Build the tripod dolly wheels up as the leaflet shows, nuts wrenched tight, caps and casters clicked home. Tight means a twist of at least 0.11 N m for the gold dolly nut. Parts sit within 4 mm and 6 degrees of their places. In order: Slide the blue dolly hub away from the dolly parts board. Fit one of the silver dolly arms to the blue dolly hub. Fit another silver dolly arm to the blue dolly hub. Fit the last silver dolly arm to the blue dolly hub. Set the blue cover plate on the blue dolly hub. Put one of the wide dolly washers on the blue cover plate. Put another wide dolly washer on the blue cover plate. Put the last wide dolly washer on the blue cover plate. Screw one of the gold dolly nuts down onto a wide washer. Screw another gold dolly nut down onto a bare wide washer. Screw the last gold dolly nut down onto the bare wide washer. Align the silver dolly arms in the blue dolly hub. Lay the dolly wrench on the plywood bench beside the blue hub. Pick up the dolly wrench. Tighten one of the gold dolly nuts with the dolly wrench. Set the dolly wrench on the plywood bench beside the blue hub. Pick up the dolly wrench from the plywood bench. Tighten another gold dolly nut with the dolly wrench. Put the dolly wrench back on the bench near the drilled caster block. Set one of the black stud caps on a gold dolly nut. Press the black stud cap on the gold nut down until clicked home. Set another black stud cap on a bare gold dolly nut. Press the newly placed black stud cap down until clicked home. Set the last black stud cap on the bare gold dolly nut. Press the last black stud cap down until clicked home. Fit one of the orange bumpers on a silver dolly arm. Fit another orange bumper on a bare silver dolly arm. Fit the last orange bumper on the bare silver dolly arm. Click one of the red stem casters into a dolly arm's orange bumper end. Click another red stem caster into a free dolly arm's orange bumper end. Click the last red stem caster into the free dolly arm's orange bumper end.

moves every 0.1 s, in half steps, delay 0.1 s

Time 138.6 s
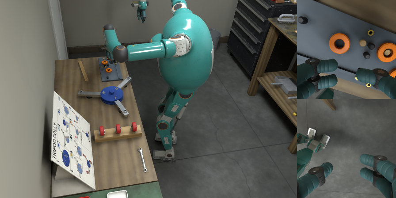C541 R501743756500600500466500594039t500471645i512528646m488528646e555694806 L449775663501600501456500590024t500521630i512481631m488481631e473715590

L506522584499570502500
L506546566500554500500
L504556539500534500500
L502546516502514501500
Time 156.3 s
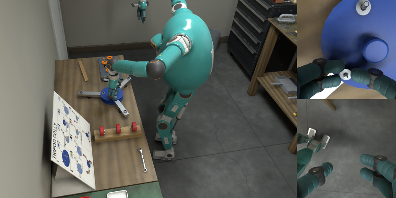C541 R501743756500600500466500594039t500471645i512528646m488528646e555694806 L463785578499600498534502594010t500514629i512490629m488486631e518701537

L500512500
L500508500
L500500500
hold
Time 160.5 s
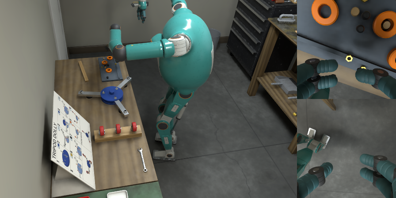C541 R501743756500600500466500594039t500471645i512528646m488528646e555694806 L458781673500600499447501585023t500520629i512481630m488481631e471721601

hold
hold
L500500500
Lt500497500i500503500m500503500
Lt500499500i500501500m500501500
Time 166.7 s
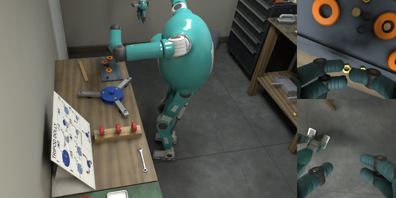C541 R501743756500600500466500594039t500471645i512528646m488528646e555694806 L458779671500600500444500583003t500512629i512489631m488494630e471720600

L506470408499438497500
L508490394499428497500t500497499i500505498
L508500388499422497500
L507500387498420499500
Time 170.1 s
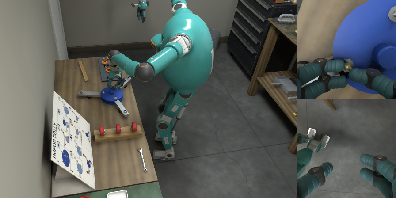C541 R501743756500600500466500594039t500471645i512528646m488528646e555694806 L463785602501600499421500439003t500512630i512490631m488494630e505711544

hold
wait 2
L498500499501506503500
L498500499503518503500t500495497i500507496m500502499
L500500500504554502500t500493496i500509495m500504498
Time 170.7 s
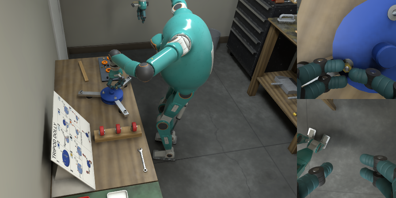C541 R501743756500600500466500594039t500471645i512528646m488528646e555694806 L463785602500600500419500442003t500511630i512489631m488494630e505711543

L502500501502590501500i500509494
L503500499500608500500t500493496i500510494
L505500498500612500500i500511494
L504500495502612501500
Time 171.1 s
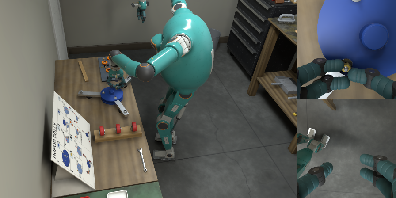C541 R501743756500600500466500594039t500471645i512528646m488528646e555694806 L464785602500600500400500503000t500510630i512489631m488498628e506711543

L504500495502612501500e506490496
L503500493500612500500
L501500492500612500500
L501502492500614500500
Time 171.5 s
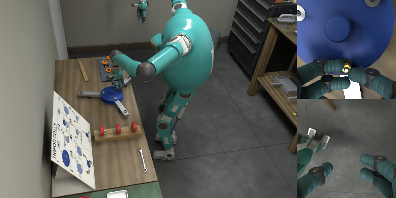C541 R501743756500600500466500594039t500471645i512528646m488528646e555694806 L465785601501600500435500576000t500511630i512489631m488498628e507709543

L500502491502606501500
L499502493500566500500
hold
hold
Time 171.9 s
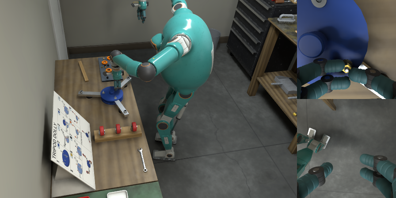C541 R501743756500600500466500594039t500471645i512528646m488528646e555694806 L466785601501600500490500600000t500511630i512489631m488498628e507709542

hold
L497502497500496500500t500496498i500505497
L495502496499488502500t500499500i500501500
L495500496499448502500t500502500i500498500m500498500
L496500498500408500500t500503500i500497500m500497500e500496500
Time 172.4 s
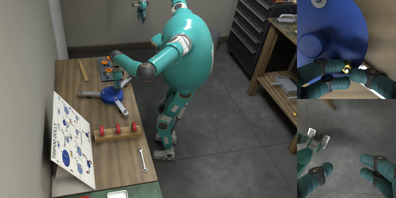C541 R501743756500600500466500594039t500471645i512528646m488528646e555694806 L465785601500600500488500599001t500511630i512490631m488498628e507709542

L497502501500388500500t500503499i500496500m500496500
L498502504498384499500i500498500
L498500505498384499500t500502500
L496500505500386500500t500501500m500495501
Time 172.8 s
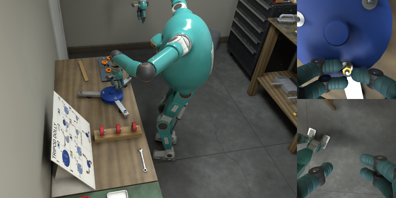C541 R501743756500600500466500594039t500471645i512528646m488528646e555694806 L465785601500600500423500564007t500515630i512487631m488495628e507710542

L494500504500386500500t500499500m500495502e495500502
L495500502500386500500m500495502
L494498499500388500500i500501500m500496502
L494498499500394500500i500501499
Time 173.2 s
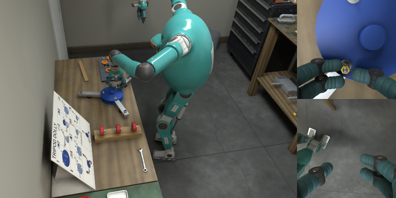C541 R501743756500600500466500594039t500471645i512528646m488528646e555694806 L464785602500600500401500485010t500515630i512486631m488490629e506710543

L497500501500432500500
hold
hold
L501500498501500498500
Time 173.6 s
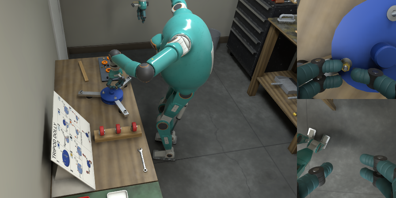C541 R501743756500600500466500594039t500471645i512528646m488528646e555694806 L463784602499600500421499439010t500514630i512487631m488488630e506711543

hold
hold
L499502502t500495499i500504500m500504500
L499502502497502501500i500505500m500505500
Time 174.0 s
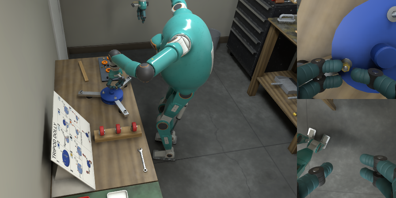C541 R501743756500600500466500594039t500471645i512528646m488528646e555694806 L463784601500600500421500438010t500514630i512487630m488488630e506711543

L499500502497504501500t500495500i500499500
L500500500500512500500t500496500i500499500m500505500
L502500501503550499500t500501500i500501499m500499500
L505502502500590500500t500499498i500505499m500501499
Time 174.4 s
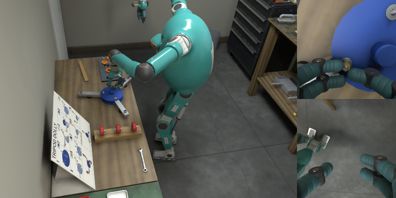C541 R501743756500600500466500594039t500471645i512528646m488528646e555694806 L463784602500600499419499442003t500510630i512487631m488492630e505711543

L506502501500610500500t500496496i500507497m500503498e503492499
L505500498500614500500t500493495i500508496m500505497
L505500498502614501500
L505502498502614501500i500509496
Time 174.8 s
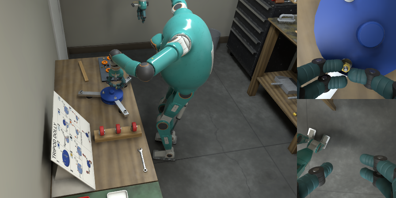C541 R501743756500600500466500594039t500471645i512528646m488528646e555694806 L464784602500600499401500511002t500510629i512488631m488495629e506710543

L504500495500614500500
L505500494500614500500m500501500
L503502493500614500500e507490494
L501502492502604501500
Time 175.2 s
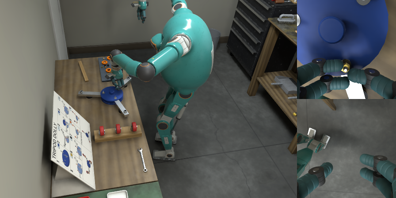C541 R501743756500600500466500594039t500471645i512528646m488528646e555694806 L465784601500600500443500582000t500510629i512488631m488497627e507710542

L499502493500566500500
L498502495500526500500
hold
hold
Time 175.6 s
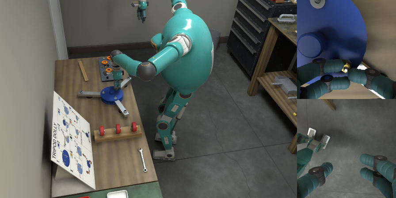C541 R501743756500600500466500594039t500471645i512528646m488528646e555694806 L465784601500600500491500600000t500510629i512488631m488498627e507709542

L498500495500496500500t500495497i500506497
L497500492498486499500t500498499i500502499
L498502495498448499500t500501500i500499500m500499500
L496502498498408499500t500502500i500497500m500498500
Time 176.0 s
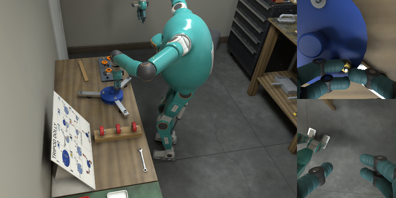C541 R501743756500600500466500594039t500471645i512528646m488528646e555694806 L465784601500600500487500599001t500511629i512489631m488498627e507709542

L496502500498386499500t500503499i500496500m500496500
L495500502498382499500t500502499i500498500
L495500502498384499500e495500502
L496500505500386500500m500496501
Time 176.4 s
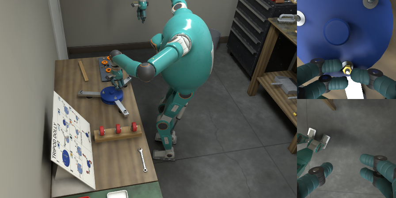C541 R500743756500600500466500594039t500471645i512528646m488528646e555694806 L465784601500600500423501564007t500514629i512486631m488495627e507710542

L494500504499386502500t500500501i500501500m500495502
L493500501497386501500m500495502
L494500499498386499500m500496502
L496500498500394500500
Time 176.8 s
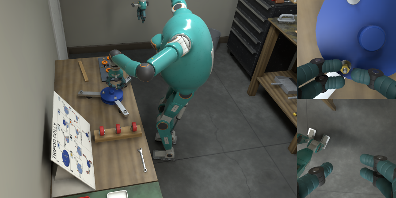C541 R501743756500600500466500594039t500471645i512528646m488528646e555694806 L463785601500600500401500485009t500514629i512487631m488490629e506711543

L498500499500432500500
L498500499500474500500
hold
Li500501499
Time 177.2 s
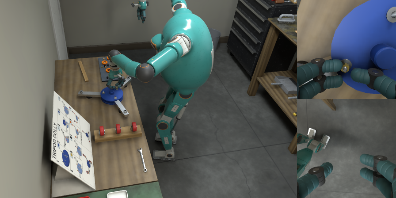C541 R501743756500600500466500594039t500471645i512528646m488528646e555694806 L463785601500600500421500438010t500514630i512487631m488488630e506711543

Lt500495500m500504501
L501500503t500494500
L501500503500502500500m500505500e499494502
L501500503500504500500t500496500m500505500e499492502
L501502503500512500500t500499499i500501500m500501499
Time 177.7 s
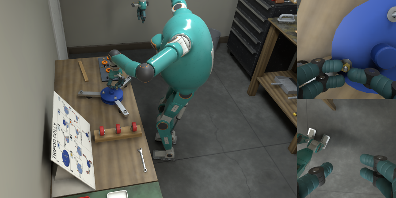C541 R501743756500600500466500594039t500471645i512528646m488528646e555694806 L463784601500600500421500439004t500510630i512487630m488492631e506711543

L503502503502550501500t500497496i500504498m500502498
L505502502503590499500t500494495i500506497m500504497
L506500501500610500500t500493495i500506497m500504497
L507500499500614500500i500507497m500504498
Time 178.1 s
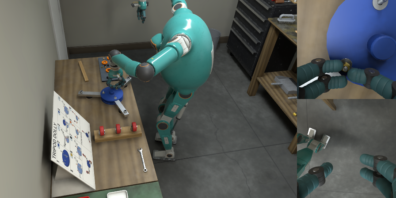C541 R500743756500600500466500594039t500471645i512528646m488528646e555694806 L463785602500600501405500470002t500510629i512487630m488495629e506710543

L507500499500614500500
L506500496502614501500t500493496
L507500494502614501500i500508497e506490496
L505500494500614500500t500492495e503488497
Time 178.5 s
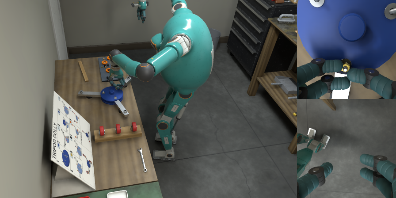C541 R501743756500600500466500594039t500471645i512528646m488528646e555694806 L465785602500600500414500551000t500510630i512487630m488498627e506710543

L504500491500614500500
L502500490500606500500
L500500491500568500500
L498500495500524500500
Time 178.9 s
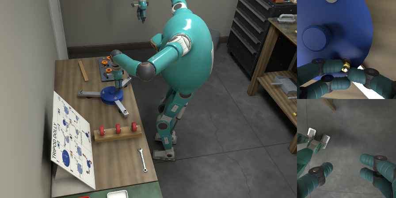C541 R501743756500600500466500594039t500471645i512528646m488528646e555694806 L466784601500600500480500598000t500510630i512488631m488498627e507709542

hold
hold
L496502494499496502500t500494496i500506497
L495502491499486502500t500498499i500502499
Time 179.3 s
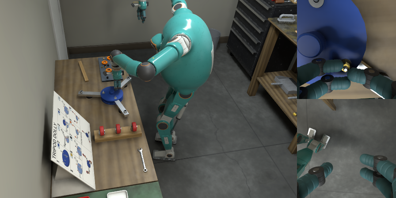C541 R501743756500600500466500594039t500471645i512528646m488528646e555694806 L466784601501600500491500600000t500510630i512488631m488498627e507709542

L494500493499448502500t500501500i500499500m500499500
L495500498499406502500t500502500i500497500m500497500
L494502499498386499500t500503499i500495500m500496500
L496502500498384499500i500498500m500496500
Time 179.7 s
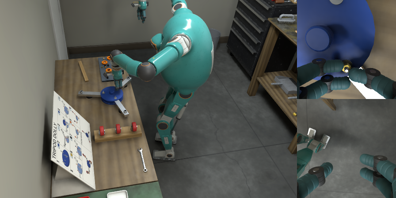C541 R501743756500600500466500594039t500471645i512528646m488528646e555694806 L465784601499600500457500590002t500512630i512487631m488498627e507709542

L497500503500384500500i500501500e493498506
L496500505500386500500t500501500
L495500502500386500500m500495501
L494500499498386499500m500495502
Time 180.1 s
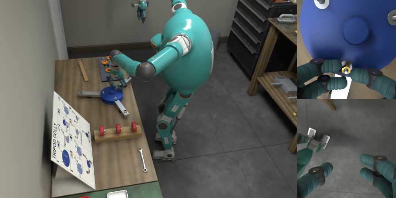C541 R501743756500600500466500594039t500471645i512528646m488528646e555694806 L464785601500600500404500527007t500514629i512486631m488494627e506710543

L494500499498386499500m500495503
L494500499500392500500
L496500498500432500500
L498500499500474500500
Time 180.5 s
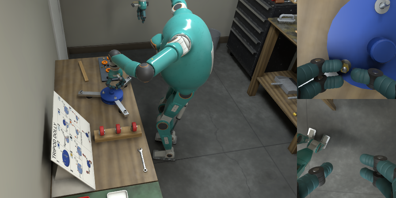C541 R501743756500600500466500594039t500471645i512528646m488528646e555694806 L463785601500600500415500448010t500514630i512486631m488489630e506711543

Li500501499m500499500
Li500502499
Lt500495500i500501499m500504500
L499500502i500501500
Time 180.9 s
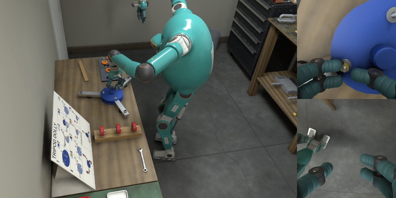C541 R501743756500600500466500594039t500471645i512528646m488528646e555694806 L463785601500600500421500438011t500514630i512486631m488488630e506711543

L500500504500502500500t500495500m500505500
L500500504500504500500t500496500m500505500
L501500503500512500500t500501500m500502500
L504500502500550500500t500498498i500503499m500501499
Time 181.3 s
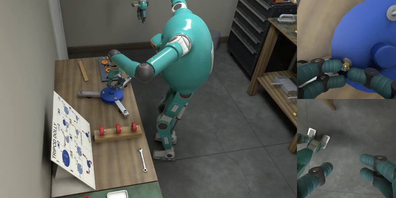C541 R501743756500600500466500594039t500471645i512528646m488528646e555694806 L463785602500600500420500439003t500510630i512487631m488493630e505711543

L505500502502590501500t500495496i500505498m500502498e503492499
L505500502502610501500t500493495i500506497m500504497
L505500498500612500500
L507502499500614500500t500493495i500508496
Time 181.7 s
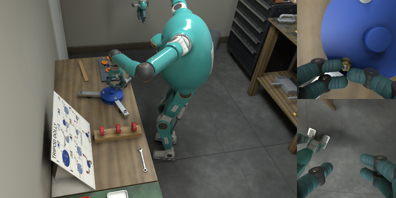C541 R501743756500600500466500594039t500471645i512528646m488528646e555694806 L463784602500600500400500490001t500509629i512487631m488495629e506710543

L507500499502614501500t500493496
L506500496502616501500m500501500
L505500494502614501500e505490498
L503500493500614500500e503488497
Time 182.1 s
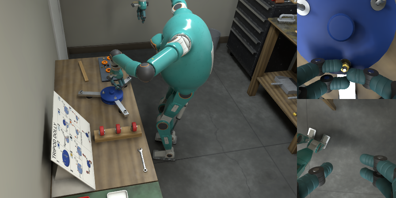C541 R500743756500600500466500594039t500471645i512528646m488528646e555694806 L465785602500600500427500568000t500509629i512487631m488497628e507710543

L501502492500604500500
L501502494500566500500
L498502495500524500500
L498502495500504500500
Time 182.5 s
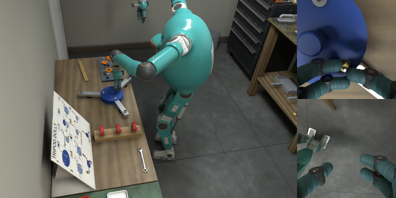C541 R501743756500600500466500594039t500471645i512528646m488528646e555694806 L465784601500600500488500599000t500509629i512487631m488498628e507709542

hold
Lt500495497i500506497
L499502493499496502500t500498499i500502499
L498502490499486502500t500501500i500499500m500499500
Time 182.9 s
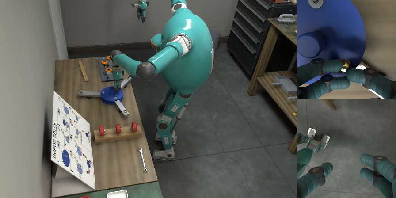C541 R501743756500600500466500594039t500471645i512528646m488528646e555694806 L465784601500600501491499600000t500509629i512487631m488498628e507709542

L496502494497448501500t500502500i500497500m500497500
L496502498498408499500t500503499i500495500m500496500
L496502500498388499500i500498500
L495500502498384499500t500501499i500502500
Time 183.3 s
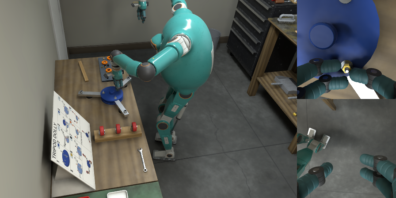C541 R501743756500600500466500594039t500471645i512528646m488528646e555694806 L465785601500600500448500585006t500513630i512484631m488495628e507709542

L495500502500384500500e496500505
L494500504500386500500m500498500
L495500502500386500500m500495501
L496502500498388499500m500495502
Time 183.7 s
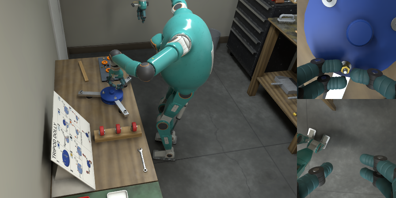C541 R501743756500600500466500594039t500471645i512528646m488528646e555694806 L464785601500600500401500516007t500513629i512487631m488493628e506710543

L494500499498386499500m500495502
L494500499500394500500
L496500498500434500500
L497500501500474500500
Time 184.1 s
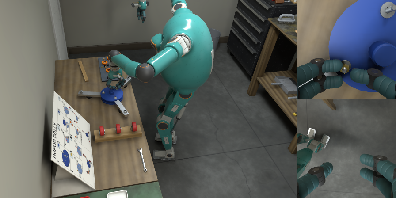C541 R501743756500600500466500594039t500471645i512528646m488528646e555694806 L463785601501600500418500442009t500513629i512486631m488488630e506711543

hold
Li500501499
Li500502499
hold
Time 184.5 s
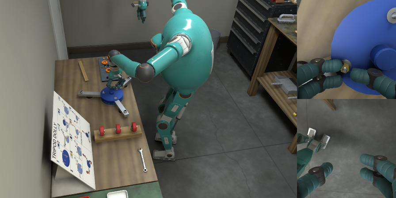C541 R501743756500600500466500594039t500471645i512528646m488528646e555694806 L463785601501600500422500438010t500514629i512486631m488488630e506711543

Lt500497501i500501500m500503501
L498500504499502502500t500495501m500504501
L498500505501504503500m500505500
L498500504501506503500t500496500m500505500
L499500502500510500500t500500499m500503500e497492501
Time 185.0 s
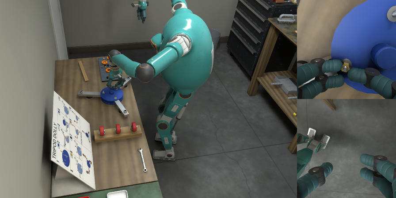C541 R501743756500600500466500594039t500471645i512528646m488528646e555694806 L463785602500600500421500439004t500510630i512486631m488491631e506711543

L502500501500546500500t500498498i500503499m500501499
L504500502500588500500t500496496i500505497m500502497
L506500501500610500500m500502498
L506500501500614500500t500496497i500506497
